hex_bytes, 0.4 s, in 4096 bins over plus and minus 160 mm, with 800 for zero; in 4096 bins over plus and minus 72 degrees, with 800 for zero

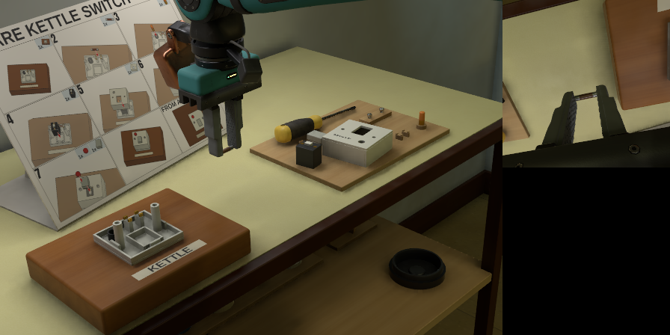R -59 457 970, 0 100 0, -72 1 -69, 25. Camera 577, -2 46 89, 100 5 0

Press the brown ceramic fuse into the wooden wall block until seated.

78BC7D83E800800800CEF
